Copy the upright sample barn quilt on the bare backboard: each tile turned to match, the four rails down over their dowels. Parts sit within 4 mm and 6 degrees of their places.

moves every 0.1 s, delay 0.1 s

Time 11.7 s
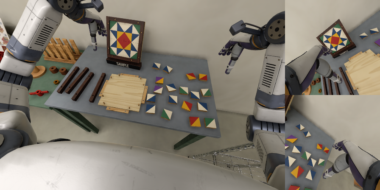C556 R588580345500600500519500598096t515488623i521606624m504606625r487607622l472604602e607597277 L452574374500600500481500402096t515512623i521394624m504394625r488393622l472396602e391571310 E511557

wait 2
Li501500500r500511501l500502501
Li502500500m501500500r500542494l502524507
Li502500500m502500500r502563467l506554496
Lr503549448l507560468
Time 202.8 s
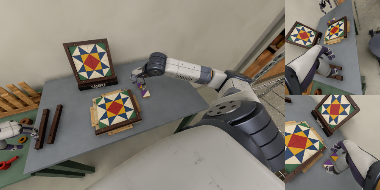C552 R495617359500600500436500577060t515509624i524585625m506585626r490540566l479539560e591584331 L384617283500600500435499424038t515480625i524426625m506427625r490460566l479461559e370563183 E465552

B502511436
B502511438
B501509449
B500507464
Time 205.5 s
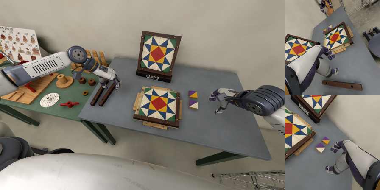C553 R590617323500600500513501599060t515509624i524585625m506585626r490540566l479539560e634584231 L458617352499600500400499496038t515480625i524426625m506427625r490460566l479461559e377563296 E512553

L480525515500507500500
L474530520500507500500
L467534525500507500500
L462534528500507500500
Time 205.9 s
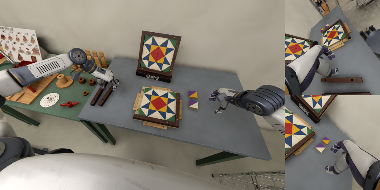C553 R590617323500600500513501599060t515509624i524585625m506585626r490540566l479539560e634584231 L451625357499600500400499504038t515480625i524426625m506427625r490460566l479461559e378566298 E512553

L458530531500507500500
L458524531500507500500
L461515529500507500500
L466510525500507500500e519504520
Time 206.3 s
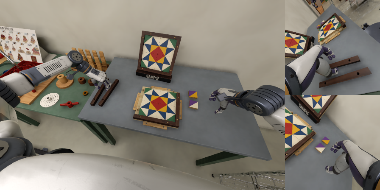C553 R590617323500600500513501599060t515509624i524585625m506585626r490540566l479539560e634584231 L435637368500600500401500513038t515480625i524426625m506427625r490460566l479461559e383571302 E512553

L479511516501507500500
L490515508501507501500
L498512502
L500505501500502501500
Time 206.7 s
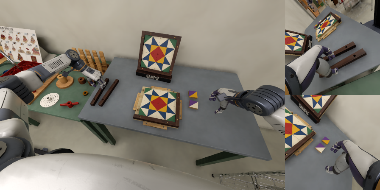C553 R590617323500600500513501599060t515509624i524585625m506585626r490540566l479539560e634584231 L426642375501600500403501523038t515480625i524426625m506427625r490460566l479461559e390574308 E512553

hold
L500500499
hold
L500503500
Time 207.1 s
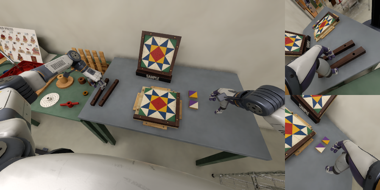C553 R590617323500600500513501599060t515509624i524585625m506585626r490540566l479539560e634584231 L426643375500600500403500525038t515480625i524426625m506427625r490460566l479461559e391574309 E512553

L500510500
L500515500
L499516499
L500513500t500494500i500505500m500504500
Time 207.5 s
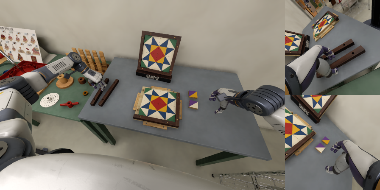C553 R590617323500600500513501599060t515509624i524585625m506585626r490540566l479539560e634584231 L426647375500600500403500525038t515480625i524426625m506427625r490460566l479461559e392576309 E512553

L500509500
L501505500t500495500i500505500m500504500
L500503500t500495500i500505500m500504500
Lt500495500i500505500m500504500
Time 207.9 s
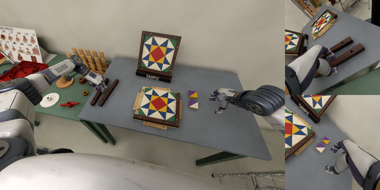C553 R590617323500600499513501599060t515509624i524585625m506585626r490540566l479539560e634584231 L426651375500600500403500525028t515474625i524431625m506431625r490460566l479461559e393578309 E512553

Lt500495500i500505500m500504500
Lt500496500i500505500m500504500
Lt500501500i500500499m500504500
Lt500496499i500502499m500501500
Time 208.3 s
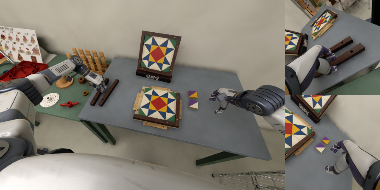C553 R590617323500600500513501599060t515509624i524585625m506585626r490540566l479539560e634584231 L426651375500600500403500525020t515471625i524436626m506436625r490460566l479461559e393578310 E512553

Lt501490497i499504499m500502499r500500498l500500499
L500496500t501485496i499506499m500503498r500500497l500500497
L500487500i499507499m500505498l501500497
L503477500500496500500i499508498m500506498r500500497
L509469500500490500500r500500497l501499497
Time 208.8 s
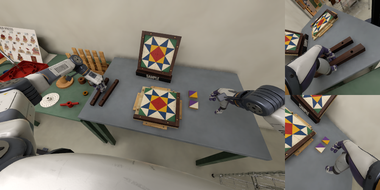C553 R590617322500600499513501599060t515509624i524585625m506585626r490540566l479539560e634584231 L426649375500600500403500525018t515468624i524436626m506435625r490460563l479461557e392577309 E512553

L521469500500485500500
L536475500500482500500r500500497l500500498e487488491
L549485500500480500500t502487496r500500497l500500498e493492496
L555494500500479499500e499496501
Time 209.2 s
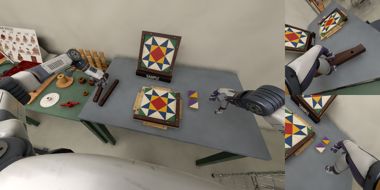C553 R590617323500600500513500599060t515509624i524585625m506585626r490540566l479539560e635584231 L433638375499600500400499507017t515469624i524437626m507436625r491460560l479460554e387572306 E512553

L557498501500479499500
L557500500500479499500r499499499l500499499
L557500500501479500500
L556500500501479500500
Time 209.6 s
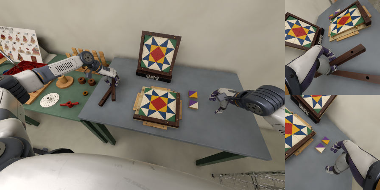C553 R590617323500600499513501599060t515509624i524585625m506585626r490540566l479539560e634584231 L455637375500600499402499479017t515468624i524436626m507436625r490460558l479460552e388572307 E512553

L558499500500478499500m499506497r500499499l500499499
L557500500500478499500
L557499500500478500500
L556500500500479500500r500498499e532504522
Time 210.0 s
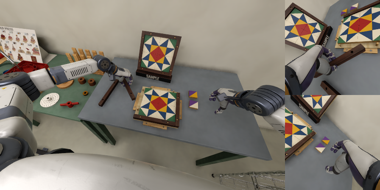C553 R590617323500600499513501599060t515509624i524585625m506585626r490540566l479539560e634584231 L477637375500600500412500452017t515469624i524436626m506436625r490459557l478459551e395573313 E512553

L557500501500479500500
L557499501501479500500
L557499500501478500500
L557500500500478500500
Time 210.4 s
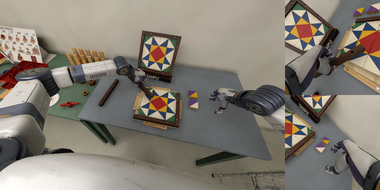C553 R590617323500600499513501599060t515509624i524585625m506585626r490540566l479539560e634584231 L499637376500600500428499430017t515469624i524436626m506436625r490457556l478458551e409576321 E512553

L555500500500478500500
L553500501500478500500e557510511
L548500500501479500500e556507508
L542501500501479500500e553506504
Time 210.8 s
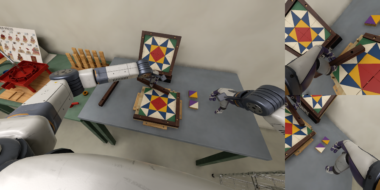C553 R590617323500600499513501599060t515509624i524585625m506585626r490540566l479539560e634584231 L521637376500600499452499412017t515469624i524436626m506436625r490457556l478458551e430581327 E512553

L532504500501481500500e544506501
L521508500500486500500
L510509500500491500500
L504505500
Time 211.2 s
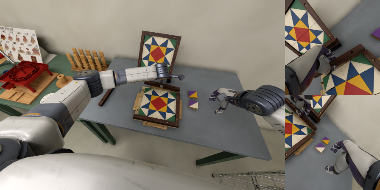C553 R590617323500600499513501599060t515509624i524585625m506585626r490540566l479539560e634584231 L534638376500600500475500403017t515469624i524436626m506436625r490457556l478458551e447583328 E512553

hold
hold
hold
L500501500500500499500
L500503501500500497500
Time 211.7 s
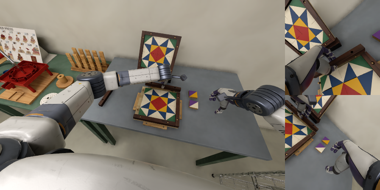C553 R590617323500600500513500599060t515509624i524585625m506585626r490540566l479539560e634584231 L535639376500600500479500402017t515469624i524436626m506436625r490457556l478458551e450584327 E512553

L500505502499500496500
L500506501
L500506501
L500505499
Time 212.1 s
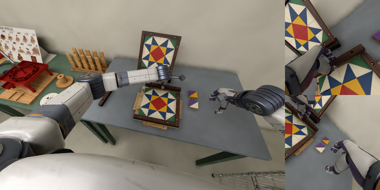C553 R590617323500600500513501599060t515509624i524585625m506585626r490540566l479539560e634584231 L536641376504600499479500402017t515469624i524436626m506436625r490457556l478458551e449586326 E512553

L500504498
hold
L499502498
L499502499502500499500
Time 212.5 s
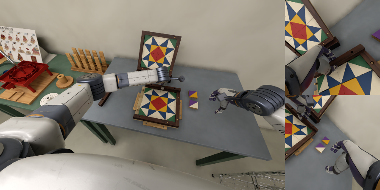C553 R590617323500600499513501599060t515509624i524585625m506585626r490540566l479539560e634584231 L535643376504600499479500402017t515469624i524436626m506436625r490457556l478458551e449587326 E512553

L500502499504500499500
L500503500
L500503500
L500503500
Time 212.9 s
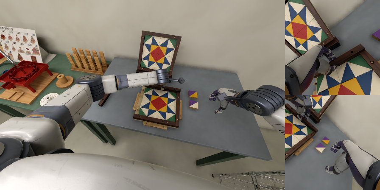C553 R590617323500600500513501599060t515509624i524585625m506585626r490540566l479539560e634584231 L535644375505600502479503402017t515469624i524437626m506436625r490457556l478458551e448588326 E512553

L500504500498500500500
L500505501497500500500
L500505501497500501500
L499506500
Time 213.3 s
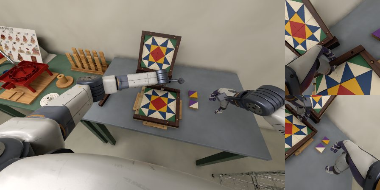C553 R590617323500600500513501599060t515509624i524585625m506585626r490540566l479539560e634584231 L535645376505600501478502402017t515469624i524436626m506436624r490457556l478458551e448588325 E512553

L499507500
L500500501
L500499500
hold
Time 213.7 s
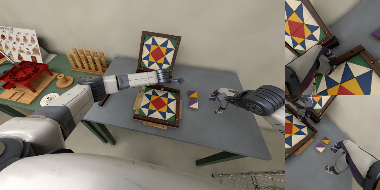C553 R590617323500600500513500599060t515509624i524585625m506585626r490540566l479539560e634584232 L536645376504600499478500402017t515468624i524436626m506436624r490457556l478459551e449588326 E512553

Lt501488497m500505499
L499500500
hold
hold
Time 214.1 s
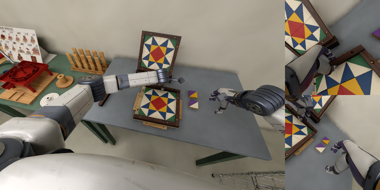C553 R590617323500600500513501599060t515509624i524585625m506585626r490540566l479539560e634584231 L535645376504600499479500402018t515469624i524436626m506436625r490457556l478458551e449588325 E512553

L499500499502500499500
L499500498505500499500
L499500498507500498500
L499500498507500498500
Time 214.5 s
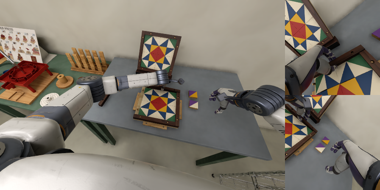C553 R590617323500600500513501599060t515509624i524585625m506585626r490540566l479539560e634584231 L535645375505600504478504402017t515468624i524436626m506436625r490457556l478459551e448588325 E512553

L499501499505500499500
L499502499
L499503500500500500500
L499504500498500500500
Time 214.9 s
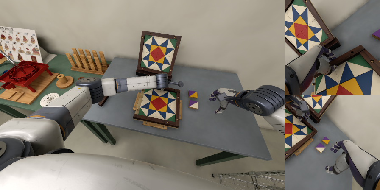C553 R590617323500600500513500599060t515509624i524585625m506585626r490540566l479539560e634584231 L535645375506599509479510403017t515468624i524436626m506436625r490457556l478458551e446590325 E512553

L499505501496500501500
L500506501494500501500
L500506501494499501500
L500500500501500500500
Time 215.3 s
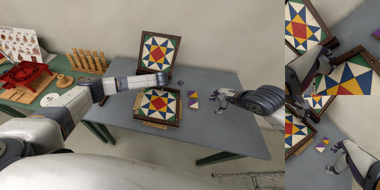C553 R590617323500600500513500599060t515509624i524585625m506585626r490540566l479539560e634584232 L535646376506600504478505402017t515468624i524436626m506436625r490457556l478458551e447589325 E512553

hold
hold
hold
hold
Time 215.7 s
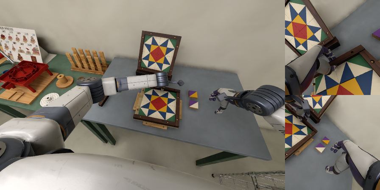C553 R590617323500600500513501599060t515509624i524585625m506585626r490540566l479539560e634584231 L535645375506600506478507403017t515468624i524436626m506436625r490457556l478458551e447590325 E512553

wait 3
L500500500
hold
L500500501501501500500
hold
L500501502500502500500
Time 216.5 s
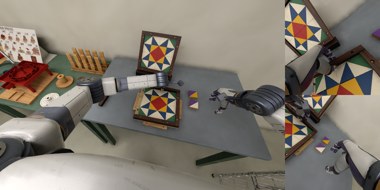C553 R590617323500600500513501599060t515509624i524585625m506585626r490540566l479539560e634584231 L535645375506600506478508403018t515468624i524436626m506436625r490457556l478458551e447590325 E512553

L500501502500502500500
L500501502500502500500
L500502501500499500500
L500502500500497500500
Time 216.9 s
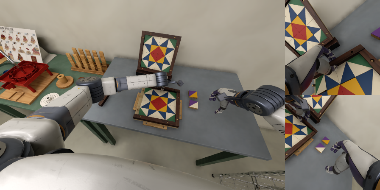C553 R590617323500600500513500599060t515509624i524585625m506585626r490540566l479539560e634584232 L536645376506600506476507403018t516469625i524436626m506436625r490457556l478458551e447589325 E512553

L500502499500497500500
L500503499500498500500
hold
L500504500500501500500
